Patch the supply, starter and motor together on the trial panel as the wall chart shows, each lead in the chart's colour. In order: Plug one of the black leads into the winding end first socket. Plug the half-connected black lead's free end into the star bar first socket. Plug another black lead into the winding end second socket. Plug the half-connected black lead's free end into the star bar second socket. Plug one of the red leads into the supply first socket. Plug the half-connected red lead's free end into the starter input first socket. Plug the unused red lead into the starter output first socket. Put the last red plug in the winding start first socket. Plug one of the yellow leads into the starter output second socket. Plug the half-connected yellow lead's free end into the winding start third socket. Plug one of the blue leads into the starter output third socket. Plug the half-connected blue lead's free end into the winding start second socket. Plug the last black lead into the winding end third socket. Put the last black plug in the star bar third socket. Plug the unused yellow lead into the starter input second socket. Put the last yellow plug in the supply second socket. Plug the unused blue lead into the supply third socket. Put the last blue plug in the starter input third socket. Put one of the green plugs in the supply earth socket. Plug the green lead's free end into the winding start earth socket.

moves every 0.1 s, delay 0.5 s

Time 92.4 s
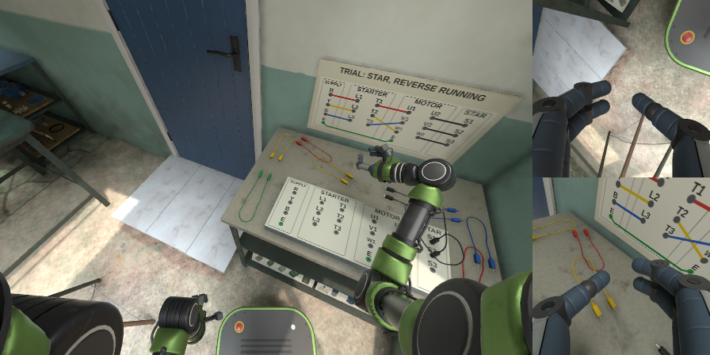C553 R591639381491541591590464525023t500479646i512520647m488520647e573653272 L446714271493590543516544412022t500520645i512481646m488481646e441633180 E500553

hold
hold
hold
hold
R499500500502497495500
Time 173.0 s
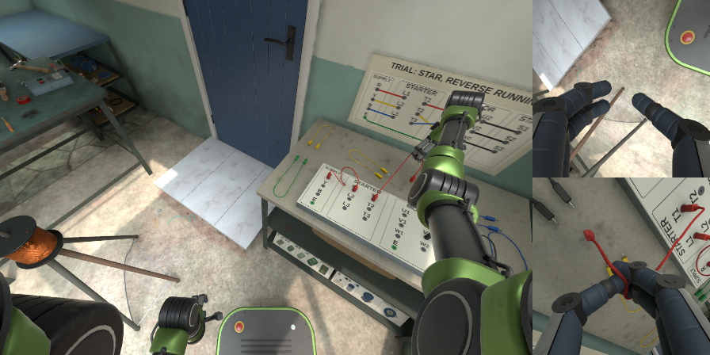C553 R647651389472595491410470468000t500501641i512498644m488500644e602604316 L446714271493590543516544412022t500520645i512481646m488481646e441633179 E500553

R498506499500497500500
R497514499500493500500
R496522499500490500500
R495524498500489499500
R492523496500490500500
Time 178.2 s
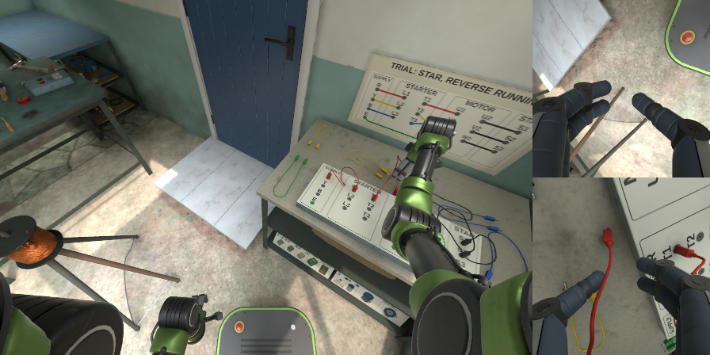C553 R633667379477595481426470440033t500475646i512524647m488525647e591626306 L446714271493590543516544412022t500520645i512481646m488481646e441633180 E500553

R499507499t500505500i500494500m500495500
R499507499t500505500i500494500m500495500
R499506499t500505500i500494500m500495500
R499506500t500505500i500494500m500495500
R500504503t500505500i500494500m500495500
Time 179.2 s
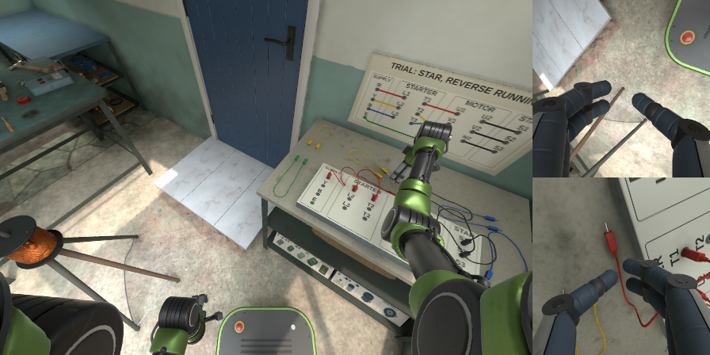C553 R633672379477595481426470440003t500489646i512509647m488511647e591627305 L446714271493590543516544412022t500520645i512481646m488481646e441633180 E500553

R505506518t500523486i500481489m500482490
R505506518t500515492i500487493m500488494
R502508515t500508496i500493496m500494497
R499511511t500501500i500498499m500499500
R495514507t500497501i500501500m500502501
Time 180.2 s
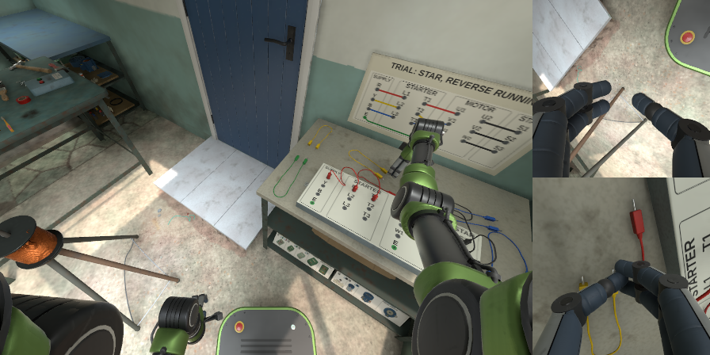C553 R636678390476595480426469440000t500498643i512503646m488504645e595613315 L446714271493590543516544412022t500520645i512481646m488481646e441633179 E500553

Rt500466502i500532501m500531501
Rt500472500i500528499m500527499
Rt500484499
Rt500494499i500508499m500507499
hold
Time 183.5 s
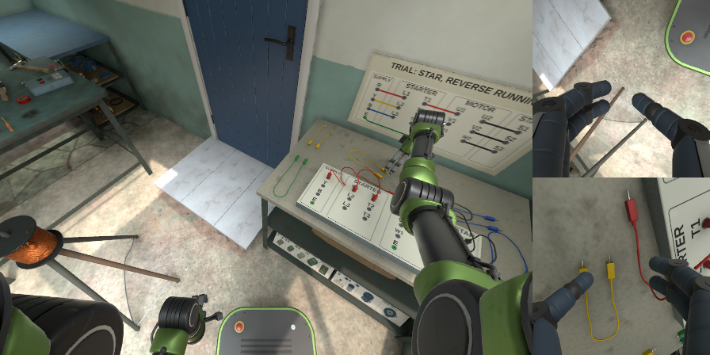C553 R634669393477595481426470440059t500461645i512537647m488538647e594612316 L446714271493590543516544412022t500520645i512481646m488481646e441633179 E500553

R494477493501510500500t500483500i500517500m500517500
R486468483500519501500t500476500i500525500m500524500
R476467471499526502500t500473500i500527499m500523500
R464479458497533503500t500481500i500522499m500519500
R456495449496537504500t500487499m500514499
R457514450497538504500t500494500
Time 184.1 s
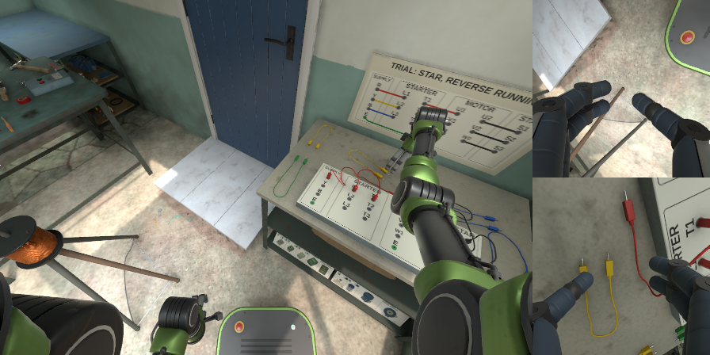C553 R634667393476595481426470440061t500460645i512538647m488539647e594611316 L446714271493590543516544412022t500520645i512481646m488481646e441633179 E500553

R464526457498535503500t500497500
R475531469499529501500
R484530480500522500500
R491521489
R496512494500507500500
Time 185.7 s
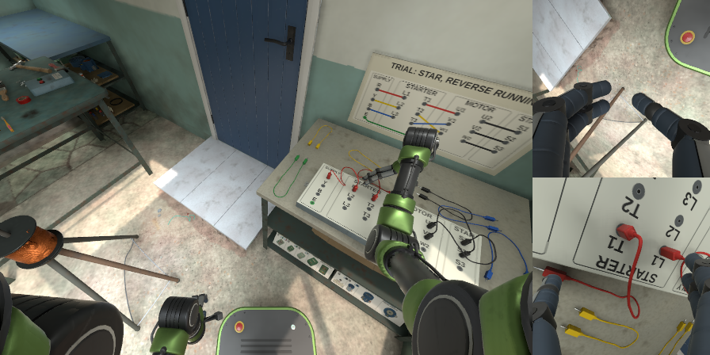C553 R615670371466594502406466505126t500425646i512574646m488574646e582638297 L447714271493590543516544412022t500520645i512481646m488481646e441633180 E500553

R499517499
R500513499
R500510499
R500507499
R500504500
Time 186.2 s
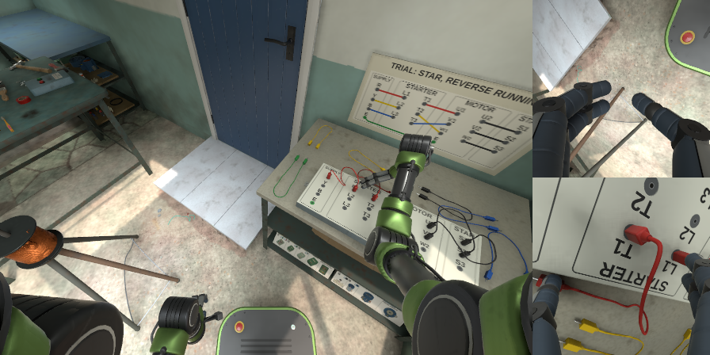C553 R615678371465594502406465505126t500425646i512574646m488574646e581639295 L446714271493590543516544412022t500520645i512481646m488481646e441633180 E500553

R502501502
R505501506
R506501509
R507500512
R506500513
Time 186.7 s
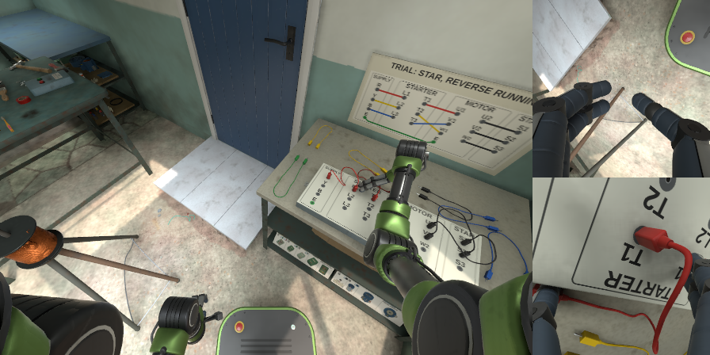C553 R615683371465594502406465505126t500425646i512574646m488574646e581640295 L447714271493590543516544412022t500520645i512481646m488481646e441633180 E500553

R506500514
R505500514
R505500513
R503497508
R501492502
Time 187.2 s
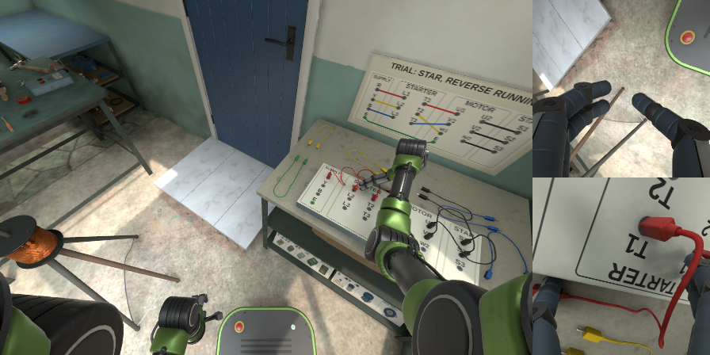C553 R617683373466594502406466505126t500425646i512574646m488574646e582638297 L447714271493590543516544412022t500520645i512481646m488481646e442633180 E500553

R499483499
R499474498
R499465498
R499462498
R500470499
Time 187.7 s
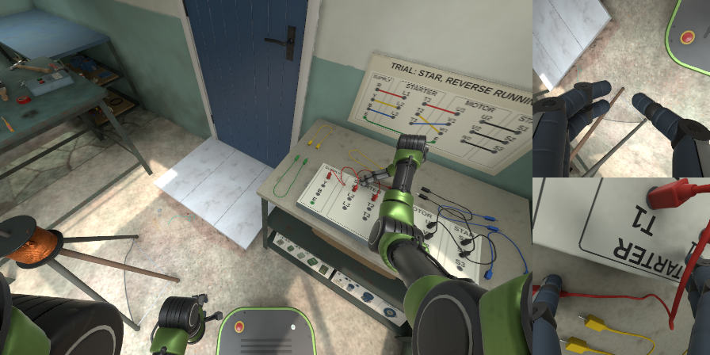C553 R619683378466594502406466505126t500425646i512574646m488574646e584634301 L447714271493590543516544412022t500520645i512481646m488481646e441633180 E500553

hold
R500492499
hold
R499498499
hold
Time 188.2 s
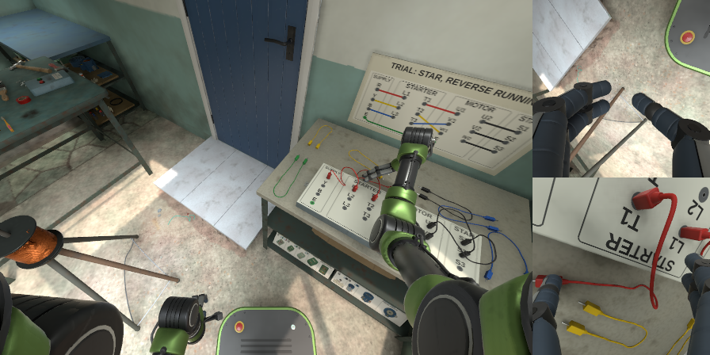C553 R619674378465594502406465505126t500425646i512574646m488574646e585633302 L447714271493590543516544412022t500520645i512481646m488481646e441633180 E500553

R499497499501500499500t500504500i500495500m500495500 Lt500501500i500499500m500499500
R500487498503500499500t500512500i500487500m500487500
R501474494506500498500
R504462480512502497500t500511500i500488500m500488500
R503456466516505496500t500510499i500488500m500488500
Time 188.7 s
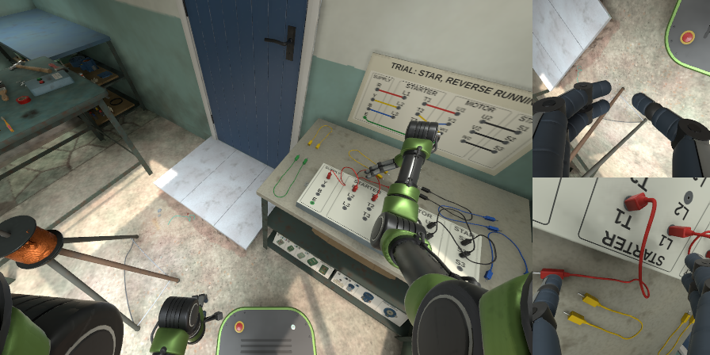C553 R619670378465594502406465505126t500425646i512574646m488574646e585632303 L446714271493590543516544412022t500520645i512481646m488481646e441633180 E500553

R485458457518507493500t500511500i500488500m500488500
R461465456518508491500t500511500i500488500m500488500
R436481463514507490500t500512500i500488500m500488500
R420496471511506492500t500511500i500488500m500488500
R414511473507505494500t500511500i500488500m500488500
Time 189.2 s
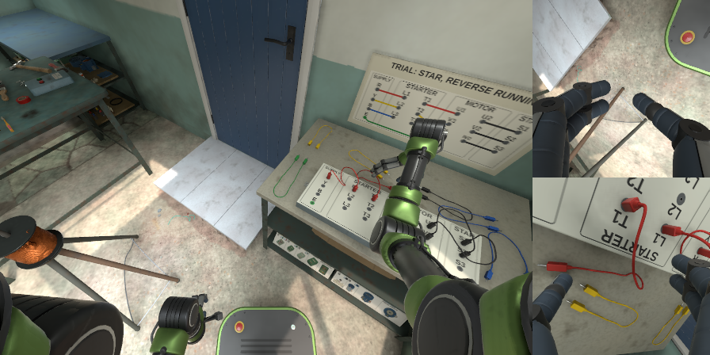C553 R620662376468594509406467503103t500438646i512559647m488559647e585634301 L446714271493590543516544412024t500521645i512480646m488480646e441633179 E500553

R415522470505504496500t500512500i500488500m500488500
R421531461503505497500t500512500i500488500m500488500
R429535452503505499500t500512500i500488500m500488500
R438538442502507500500t500512500i500488500m500488500
R448540435501508501500t500512500i500495500m500495500
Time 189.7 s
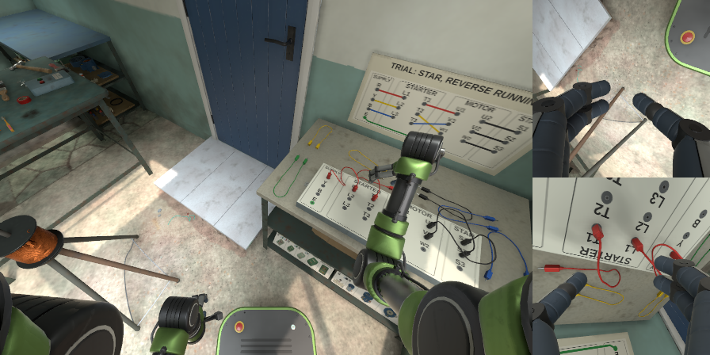C553 R603653363480593531403477507069t500455646i512541647m488541647e574648284 L447714271493590543516544412024t500521645i512480646m488480646e441633180 E500553

R458540428500509501500t500506500i500495500m500495500
R467540423499510502500i500499500m500499500
R476538418499512502500t500507497i500492498m500492498
R484537416498514503500t500502500i500498500m500498500
R491536414497516504500t500508498i500495499m500495499
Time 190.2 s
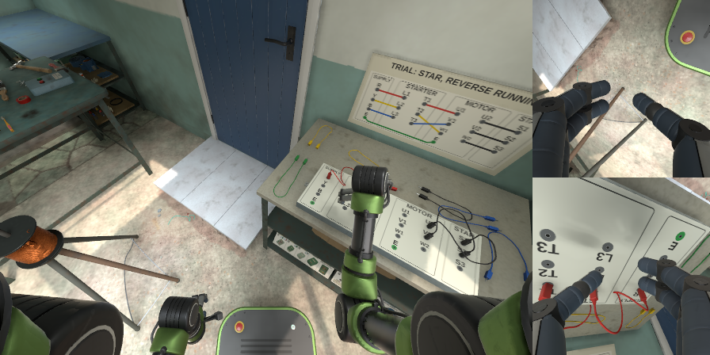C553 R574665347486592537403480513034t500473646i512524647m488524647e559657260 L447714271493590543516544412024t500521645i512480646m488480646e442633180 E500553

R496536414496519505500t500498501i500501501m500502501
R499537415495525507500
R500540418495531508500
R499545429495537510500m500501500
R496548443496541512500
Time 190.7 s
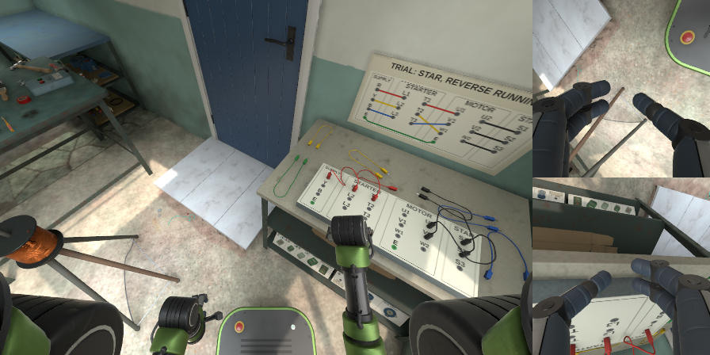C553 R563680317490592538406478528021t500481645i512519646m488519646e558656224 L447714271493590543516544412024t500521645i512480646m488480646e442633180 E500553

R493548462498544513500
R490545477501546513500
R489538486503547513500
R489531488505546514500
R490522486505542513500
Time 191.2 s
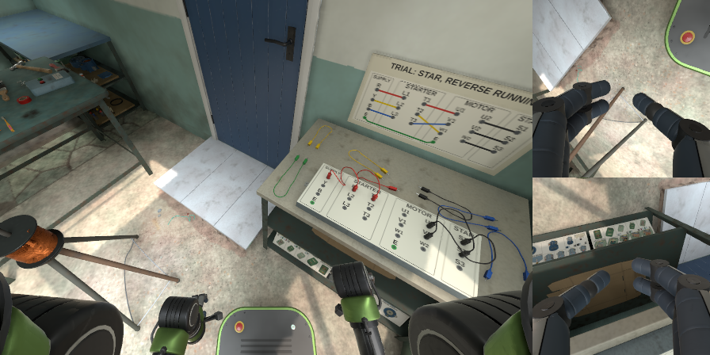C552 R562696287495593536425472561023t500479645i512519647m488520647e564643194 L447714272493590544516544412024t500521645i512480646m488480646e442633180 E500553

R491514484505537512500
R493508485504530509500
R495504487503523507500
R497502492501515505500
R498501496
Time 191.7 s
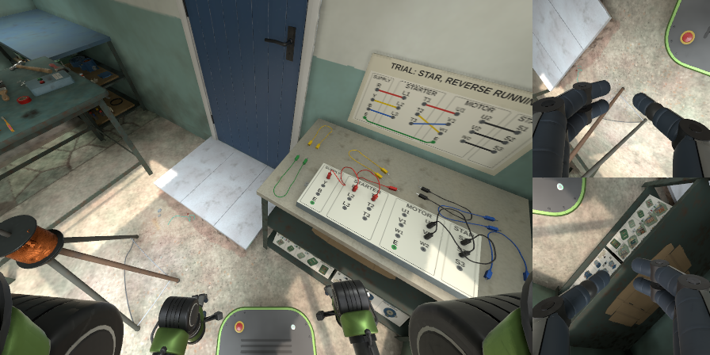C553 R559711278501592540478461589023t500479645i512520647m488520646e562639187 L447714271493590543516544412024t500521645i512480646m488480646e442633180 E500553

hold
hold
hold
hold
hold
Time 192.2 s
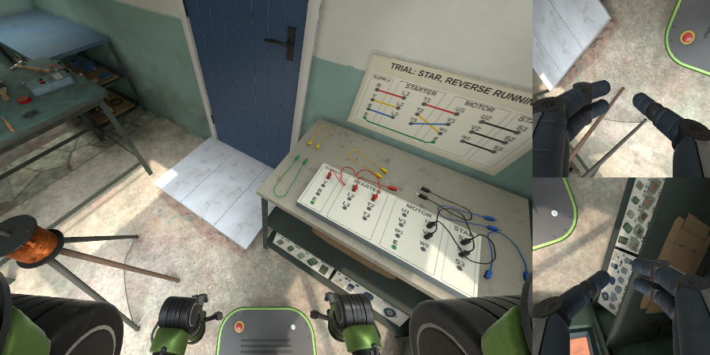C552 R557714273506590543514457589023t500479645i512520647m488520646e560634182 L447714272493590544516544412024t500521645i512480646m488480646e442633180 E500553

hold
R501501502
hold
hold
R500500501
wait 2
B500500498
B501500490
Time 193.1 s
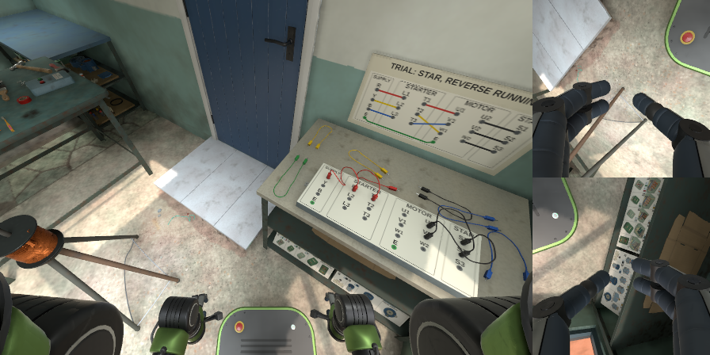C553 R557714273506590543516457589023t500479645i512520647m488520646e559634182 L447714272493590544516544412024t500521645i512480646m488480646e442633180 E500553

B501500480
B502500468
B502499458
B503499448
B504499440
B504499432
B504499426
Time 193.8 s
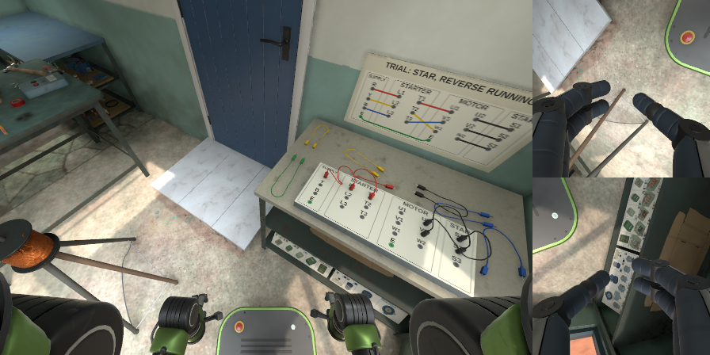C552 R557714273506590543516457589023t500479645i512520647m488520646e559635182 L447714272493590544516544412024t500521645i512480646m488480646e442633180 E500553

B504499421
R500500500 B505499418
B505499416
B505499416
B505499417
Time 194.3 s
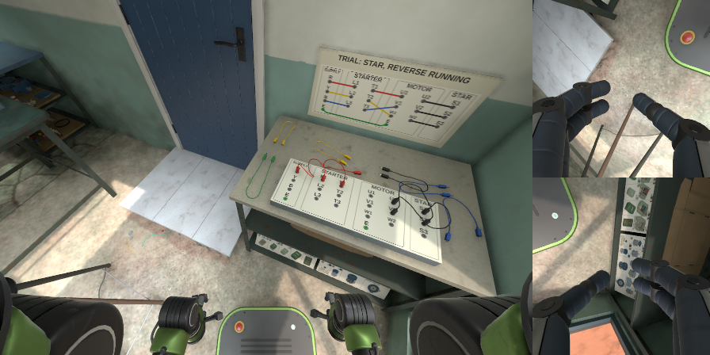C552 R557714273506590543516457589023t500479645i512520647m488520646e559634182 L447714272493590544516544412024t500521645i512480646m488480646e442633180 E500553

B505499420
B504499425
B504499431
B504499438
B503500446
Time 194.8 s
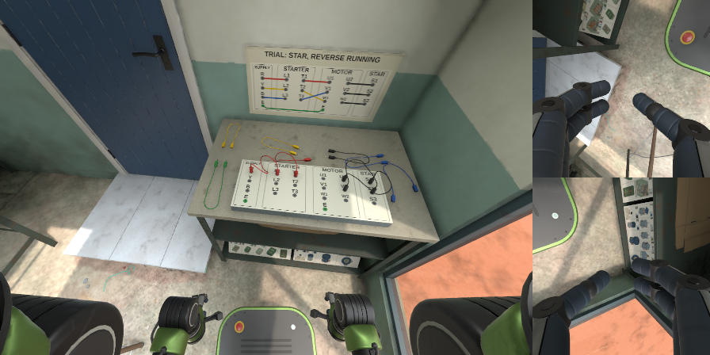C553 R557714273506590543516457589023t500479645i512520647m488520646e559634182 L447714272493590543516544412024t500521645i512480646m488480646e442633180 E500553

B502500455
B502500465
B502499476
B501500487
hold
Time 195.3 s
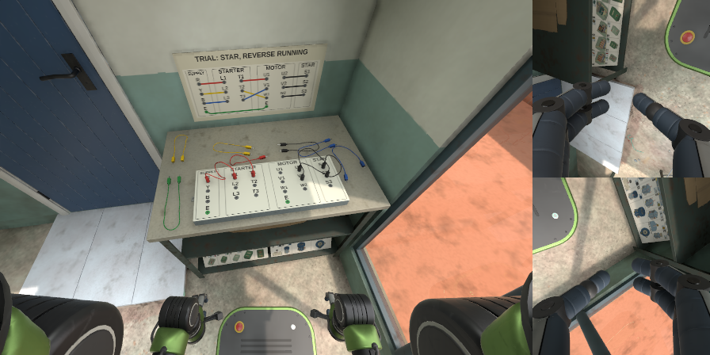C552 R557714273506590543516457589023t500479645i512520647m488520646e559634182 L447714272493590544516544412024t500521645i512480646m488480646e442633181 E500553

hold
L500500502500501500500 B500500500
L500499509500506501500
L502497519500513502500
L506492528501522502500
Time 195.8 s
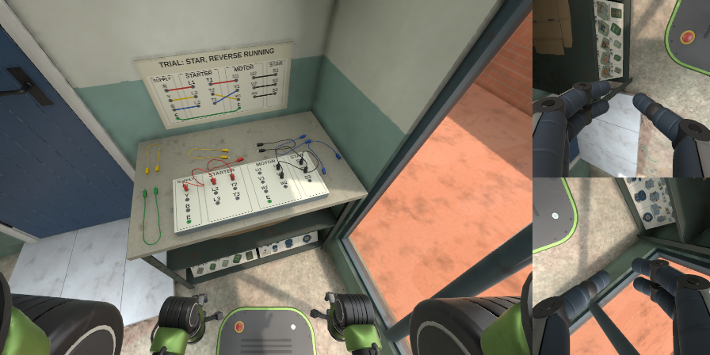C553 R557714273506590543516457589023t500479645i512520647m488520646e559634182 L447714272493590543516544412024t500521645i512480646m488480646e442633180 E500553

L512487534502530501500
L524482532505537496500
L536479530507541491500
L548479532508542485500
L556482537508541481500
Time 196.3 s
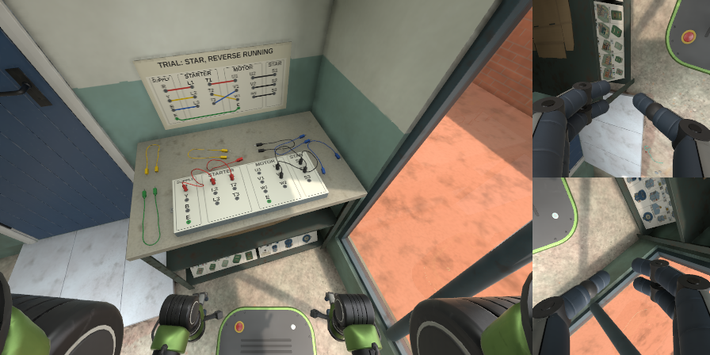C552 R557714273506590543516457589023t500479645i512520647m488520646e559634182 L447714275495590544509544411024t500521645i512480646m488480646e442636184 E500553

L558483546507538479500
L556483554507535479500
L550480562508532480500
L543476566509529482500
L535470570510527483500
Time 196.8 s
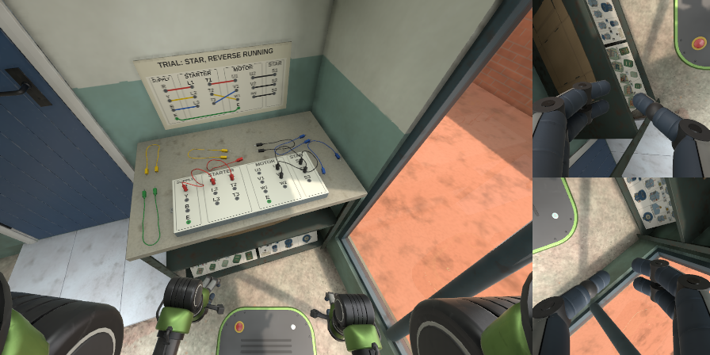C553 R557714273506590543516457589023t500479645i512520647m488520646e559634182 L457708285521586546475550418024t500521645i512480646m488480646e440641189 E500553

L527465571511524485500
L519460571512522486500
L513456570513520488500
L505452569514519489500
L499449568515517491500
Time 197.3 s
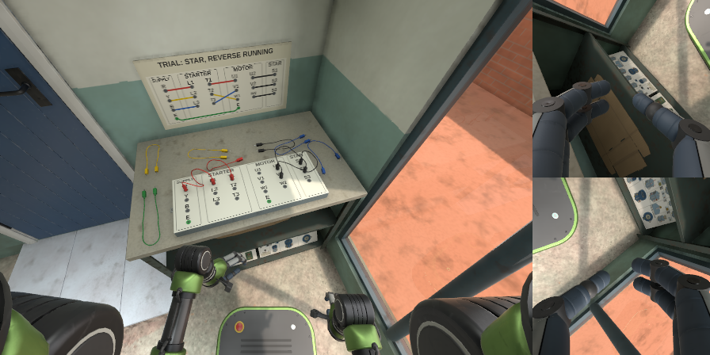C553 R557714273506590543516457589023t500479645i512520647m488520646e559634182 L478701305561571535456567440024t500521645i512480646m488480646e443652211 E500553

L491448566516515493500
L486447564517514494500
L479446562518513496500
L474447561519512497500
L469448560520510500500
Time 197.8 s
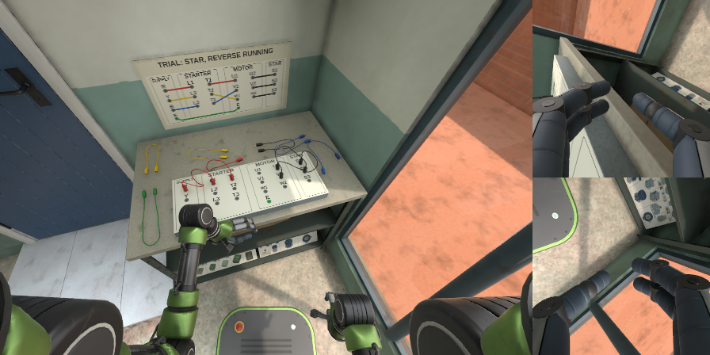C553 R557714273506590543516457589023t500479645i512520647m488520646e559634181 L487685332581553523456583465024t500521645i512480646m488480646e446658241 E500553

L465451559521508502500
L461456560522506505500
L459463561522504508500
L460476565522503512500
L464491568521503516500
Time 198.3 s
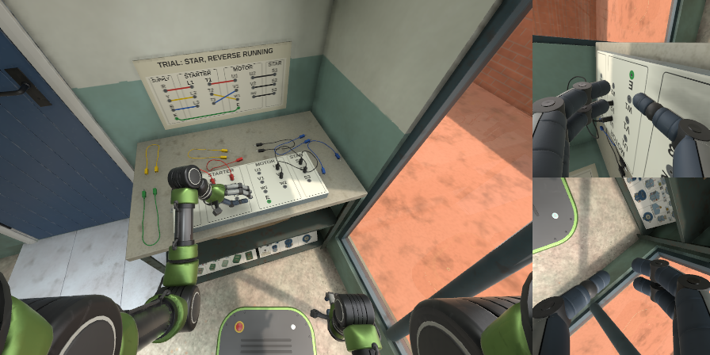C553 R557714273506590543516457589023t500479645i512520647m488520646e559634181 L482665356589542517458591493024t500521645i512480646m488480646e445655268 E500553

L475511570520503521500
L487529568518504525500
L501544563516507528500
L510552557515510530500
L514553550514513530500
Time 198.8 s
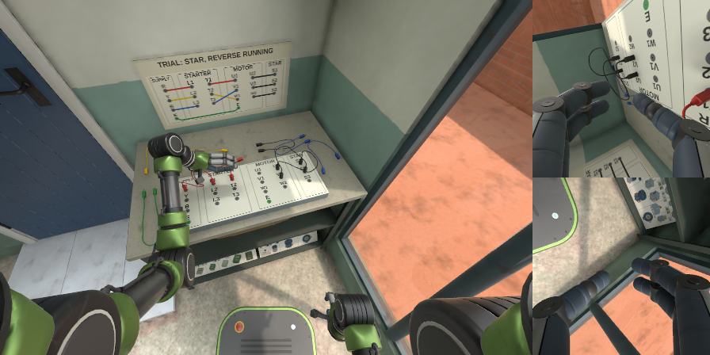C553 R557714273506590543516457589023t500479645i512520647m488520646e559634181 L466649383587544521452584525024t500521645i512480646m488480646e438645291 E500553

L513549542514514528500
L508541533513512523500
L504533523512509517500
L501521514508506511500
L500512506
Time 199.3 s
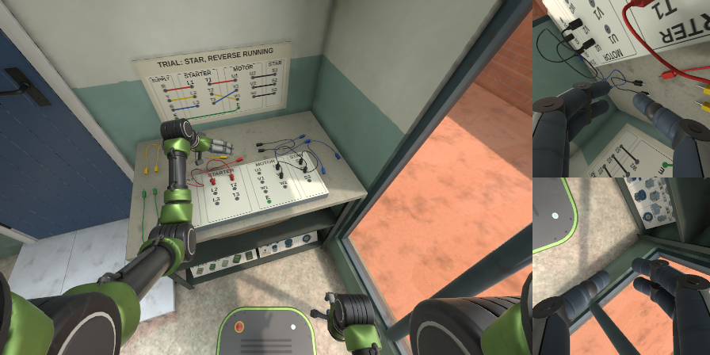C553 R557714273506590543516457589023t500479645i512520647m488520646e559634181 L462660406574562525434561544024t500521645i512480646m488480646e441638301 E500553

hold
hold
L501500499501500500500
hold
hold
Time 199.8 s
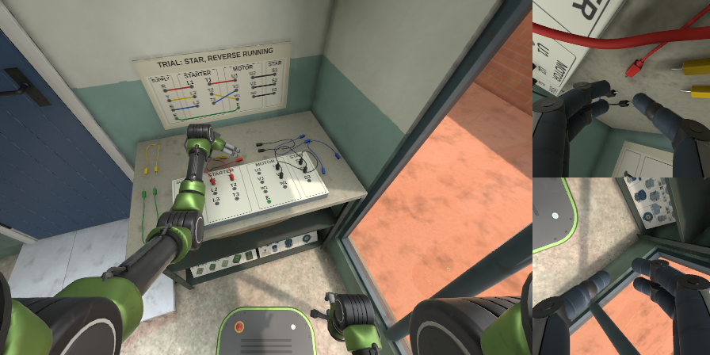C553 R557714272506590543516457589023t500479645i512520647m488520646e559634181 L464675419558577526429532562024t500521645i512480646m488480646e445634307 E500553

L502494501505498496500
L505488504509496492500
L507478506516493485500
L508469507521491480500
L506458504526490475500
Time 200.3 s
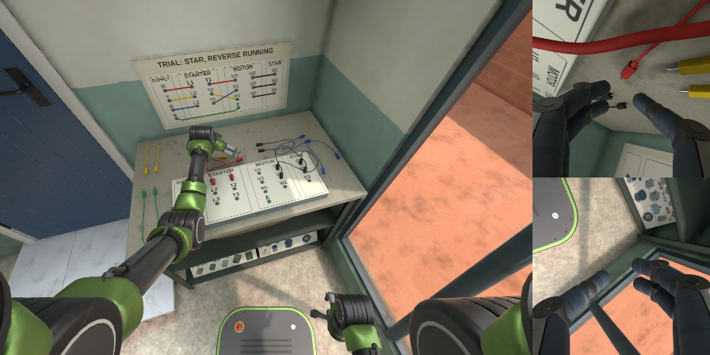C553 R557714272506590543516457589023t500479645i512520647m488520646e559634181 L464677420557578527429530564024t500521645i512480646m488480646e446634307 E500553

L503450500529489472500
L498443494532489470500
L494441489532489472500
L493452492529493487500
L494470498522498505500
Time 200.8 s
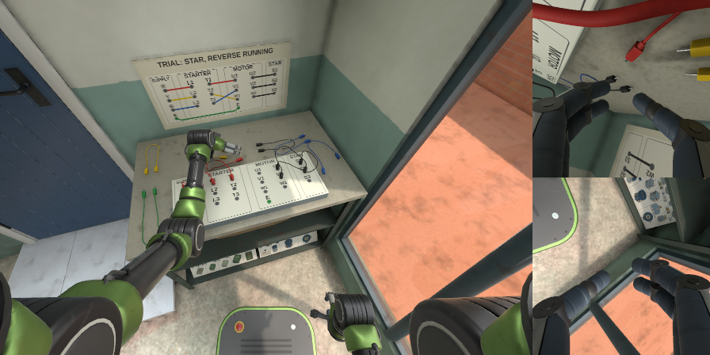C553 R557714272506590543516457589023t500479645i512520647m488520646e559634181 L466672422563567540429530564024t500521645i512480646m488480646e445638302 E500553

L495495506510502523500
L496518512498505533500
L493533512487506538500
L491542508479507538500
L489546500472506533500
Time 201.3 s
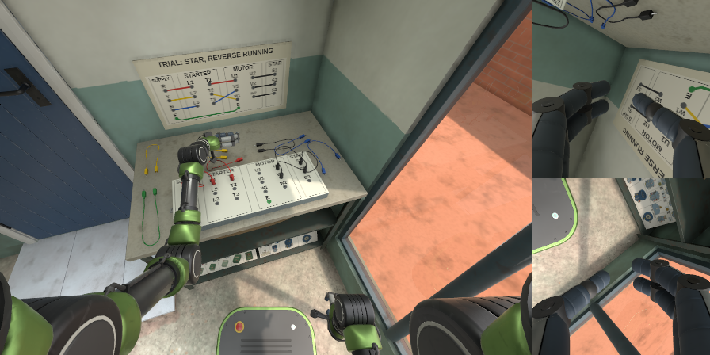C553 R557714273506590543516457589023t500479645i512520647m488520646e559634181 L466651421571522567430528565024t500521645i512480646m488480646e444648288 E500553

L489547492467505527500
L492543486465501516500
L496536484467496506500
L500527486474493498500
L502519490481492495500
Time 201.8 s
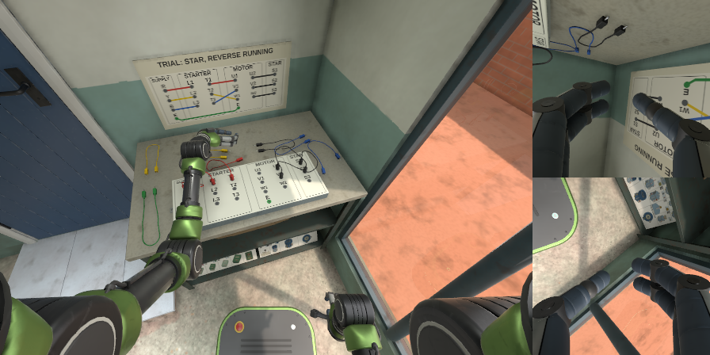C553 R557714273506590543516457589023t500479645i512520647m488520646e559634181 L463657425562548562429502570024t500521645i512480646m488480646e445645293 E500553

L502510494488494495500
L501505496
hold
hold
L500499499
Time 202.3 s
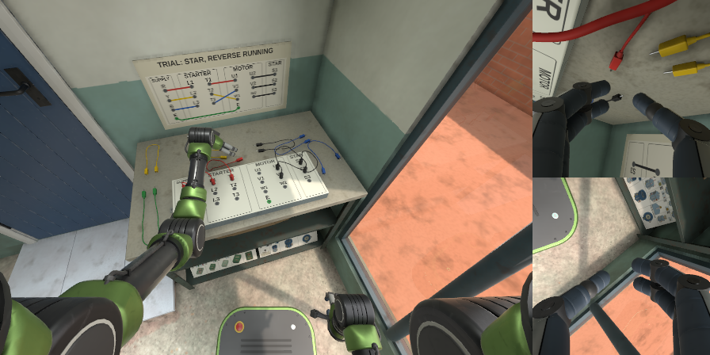C553 R557714272506590543516457589023t500479645i512520647m488520646e559634181 L461674420550580533428517568024t500521645i512480646m488480646e446636304 E500553

hold
hold
hold
hold
L500498499
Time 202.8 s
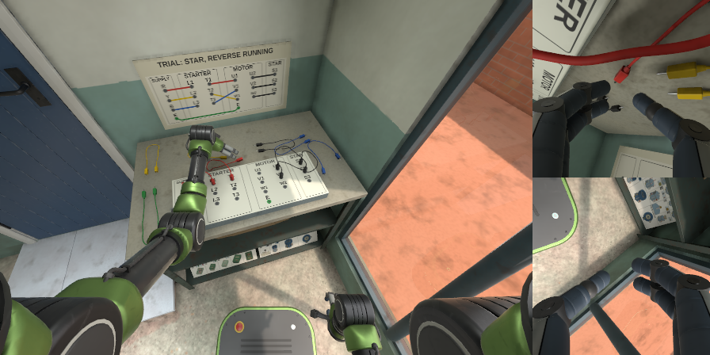C553 R557714272506590543516457589023t500479645i512520647m488520646e559634181 L461677419552581527426527562024t500521645i512480646m488480646e446634306 E500553

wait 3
L504506501
L509514503
L513520505
L515522506
L513522505
L510520504
L507518503
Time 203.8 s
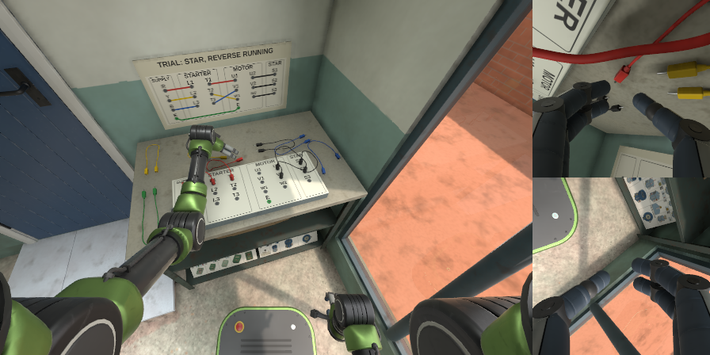C553 R557714273506590543516457589023t500479645i512520647m488520646e559634181 L461677419552581527426527562024t500521645i512480646m488480646e446634307 E500553

L504514501
L502509500
hold
hold
Lt500498501i500504500m500504500
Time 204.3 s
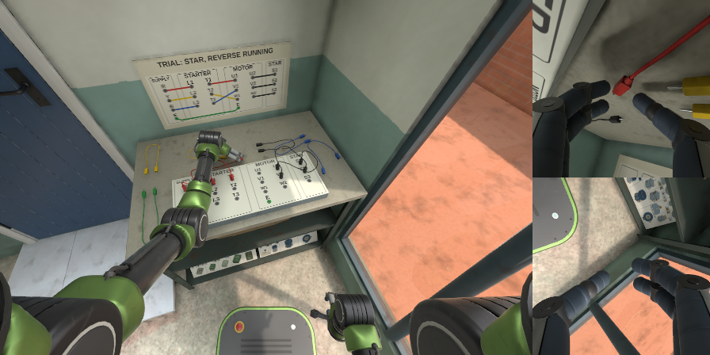C553 R557714272506590543516457589023t500479645i512520647m488520646e559634181 L466686421552581527426527562024t500521645i512480646m488480646e448632309 E500553

Lt500497501i500505500m500505500
hold
L502504498t500497501i500505500m500505500
Lt500497501i500505500m500505500
Lt500496501i500505500m500505500
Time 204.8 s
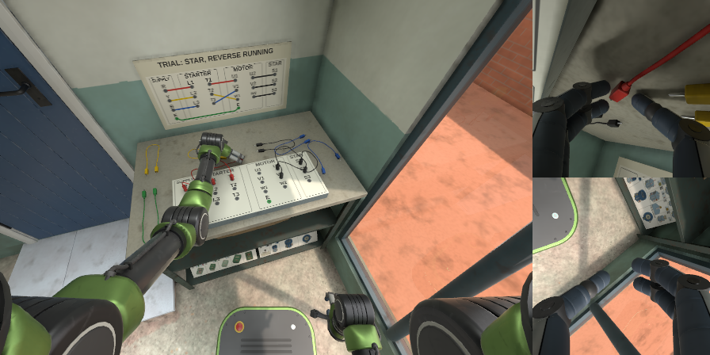C553 R557714273506590543516457589023t500479645i512520647m488520646e559634181 L467688422552581528426526562023t500520645i512480646m488480646e448632310 E500553

L501503498t500496501i500505500m500505500
Lt500501500i500500499m500505500
Lm500506500
hold
Lm500506499
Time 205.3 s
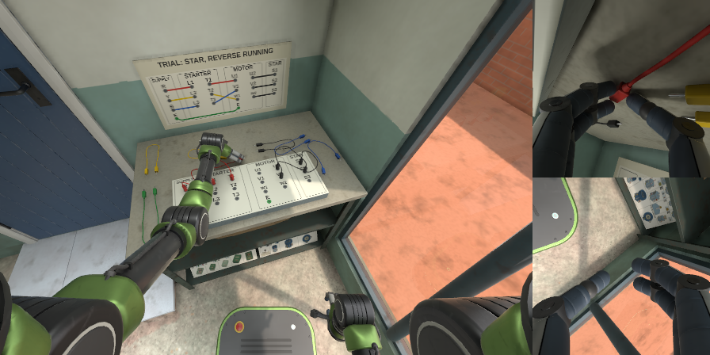C553 R557714273506590543516457589023t500479645i512520647m488520646e559634181 L467688422552581528426526562010t500514645i512487647m488487647e449631310 E500553

Lm500502499
Lt500487494i500508497m500511495
Lt500475487i500518492m500520490
Lt500468480i500524488m500527485
Lt500472482m500523488
Lt500479487m500512493
L500502498t500480489i500527486m500511494
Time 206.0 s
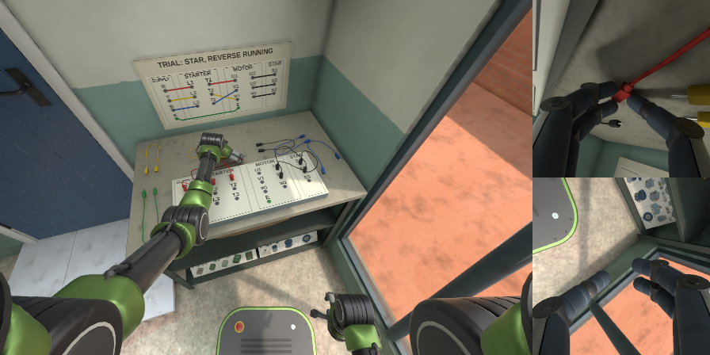C553 R557714273506590543516457589023t500479645i512520647m488520646e559634182 L467688422552581528426527562008t500514645i512488645m488490647e448631310 E500553

Lt500479488i500529485m500512493
hold
hold
hold
L501494498501502506500
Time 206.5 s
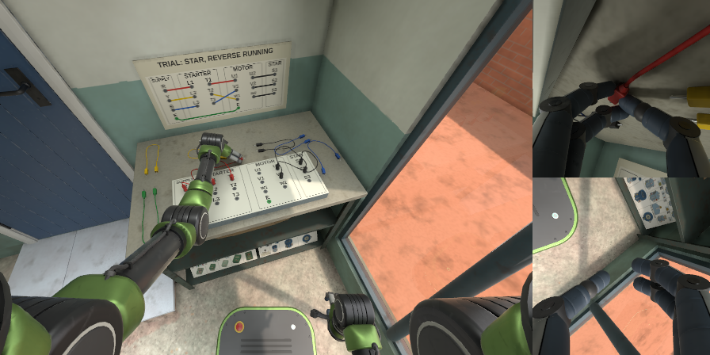C553 R557714273506590543516457589023t500479645i512520647m488520646e559634181 L467688422552581528426527562000t500507641i512486646m488503641e448631310 E500553

L503485497502505512500
L508474494502509521500
L513463491503512527500t500484492i500525487m500508496
L522457485502514534500t500489496i500521490m500504499
L529454480502516538500t500492498i500519492m500501500
L537456475502517541500t500488495i500521490m500504498
L541460471501517542500t500484492i500523489m500507496
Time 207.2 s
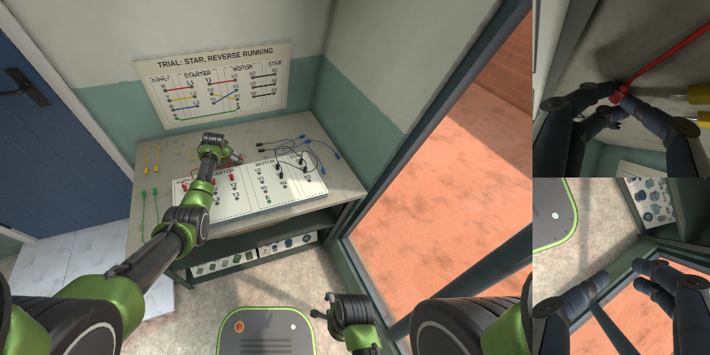C553 R557714273506590543516457589023t500479645i512520647m488520646e559634181 L467688422549583527426523563000t500507642i512487646m488503641e449632309 E500553

L543467468500517543500t500480488i500524487m500510494
L543473466499517543500t500477486i500527485m500511492
L543481465499518543500t500477486i500528484m500512492
L541489465499518543500t500477487i500529484m500512493
L538499467499518543500
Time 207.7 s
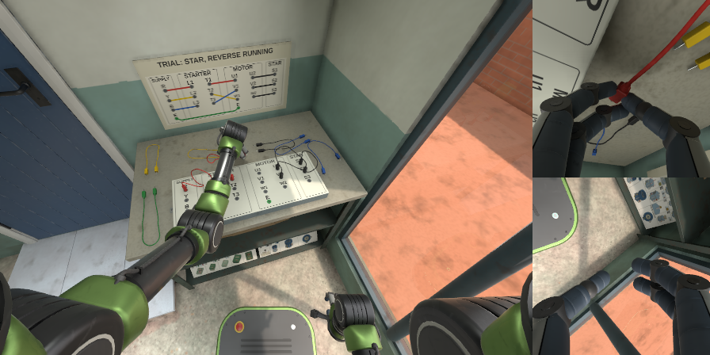C553 R557714272506590543516457589023t500479645i512520647m488520646e559634181 L475673417515596524436491576000t500509644i512488646m488503642e460633306 E500553

L533507470498518542500t500480489i500528485m500509495
L526513475498517538500t500485493i500524488m500505497
L519517479498516534500t500491497i500520491m500501500
L512518485498513527500t500494498i500517492m500499501
L507517489498511520500
